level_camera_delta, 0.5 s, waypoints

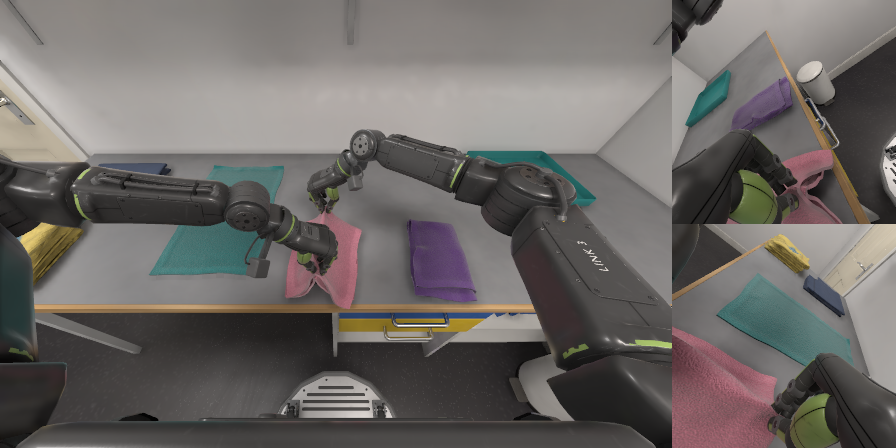R -37 449 450, -1 100 0, -99 -1 14, 1, tips 16 32 124, 21 47 125, 4 48 126, -13 47 122, -28 49 110. L -34 448 257, 1 100 0, -99 1 -12, 2, tips 14 -32 124, 21 -49 125, 3 -49 126, -13 -47 122, -28 -49 110. Base. Head 0 49. Camera 1352, 0 75 66, 100 0 0

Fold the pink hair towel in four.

R480454508500500500500t506545476i497476486m502486492r500500500l500500500 L481455506500498500498t508456477i497525486m502514492r500500500l500500500 B500500500 E500500
